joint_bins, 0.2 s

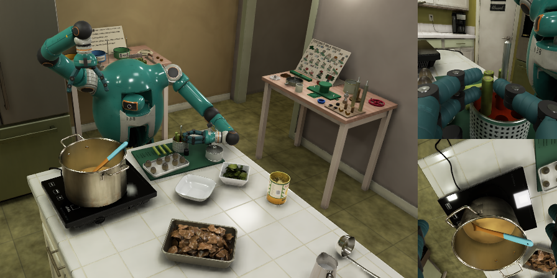R joints 141 72 -92 71 117 -116 -49, 442 -309 422, 11 -3 -99, 18 98 -1, 126, tips 0 -75 146, 12 74 147, -12 74 147. L joints 47 38 -16 68 -44 103 -171, 435 145 98, -42 -91 2, -91 42 1, 12, tips 0 15 145, 12 -14 147, -12 -14 147. Torso joints 479. Base. Camera 2062 -615 1115, -76 42 -50, 45 89 6

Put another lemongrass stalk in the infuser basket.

128 128 128 128 128 128 128 255 128 128 128 128 128 128 128 128 128 128 128 128 128 128 128 128 32 128 128 128 128 126 128 128 127 128 128 128 128 128
